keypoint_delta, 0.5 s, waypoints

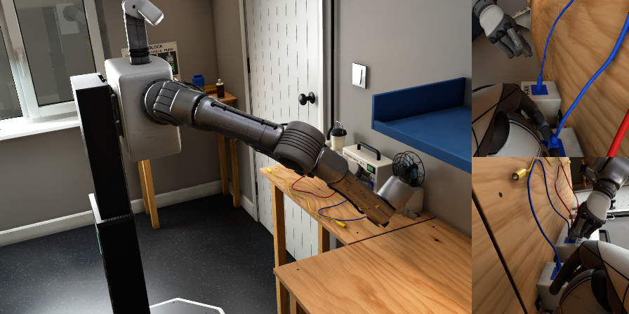R 473 783 1343, 65 71 26, -37 0 93, 14, tips 16 29 122, 18 72 124, 7 46 80, -11 43 71. L 412 798 1590, 72 64 26, -41 9 91, 3, tips 18 -38 122, 19 -65 124, 7 -49 67, -12 -47 60. Camera 845, -3 38 92, 100 7 0

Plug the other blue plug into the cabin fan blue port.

R499500500502501496499501504t500500500i500501500m500500500r500500500 L499500500496502510505500491t499507500i499492500m500501505r500501504
